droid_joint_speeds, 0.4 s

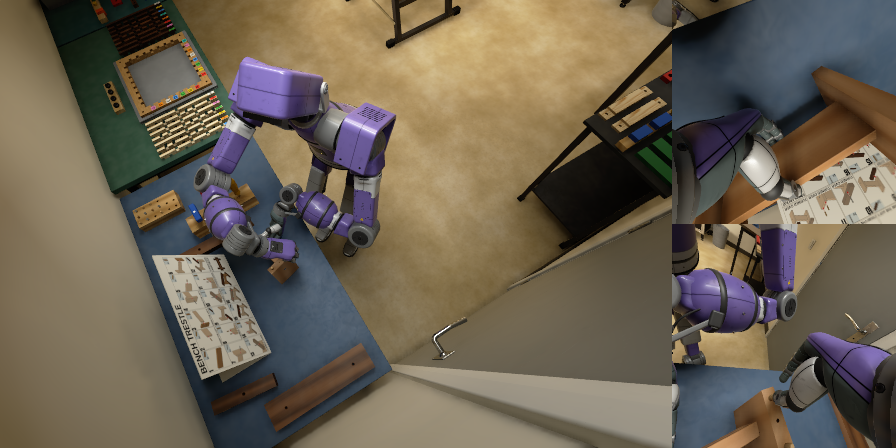R joints 86 11 -61 89 90 -87 -50, 412 97 996, 1 0 -100, -50 87 -1, 6, tips 15 32 124, 16 62 125, 6 44 74, -10 40 66. L joints 53 20 -85 120 -18 -87 -107, 410 -47 891, 97 -25 -1, 0 -1 100, 63, tips 15 -9 124, 21 -87 125, 4 -87 126, -13 -88 122. Torso joints 461. Base. Camera 586 457 2111, -29 -23 -93, -50 87 -6

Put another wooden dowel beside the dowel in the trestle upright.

[0.12, -0.02, 0.08, 0.04, 0.08, -0.10, 0.12, 0.91, 0.000, 0.000, 0.000, 0.000, 0.000, 0.000, 0.000, 0.000, 0.000, 0.000, 0.000, 0.000, -0.01, 0.00, -0.01, 0.00, -0.01, 0.00, 0.00, 0.50, 0.003, -0.002, 0.000, 0.000, 0.000, 0.000, 0.001, 0.001, -0.004, 0.000, 0.000, 0.000, 0.001, 0.000, 0.000, 0.000]
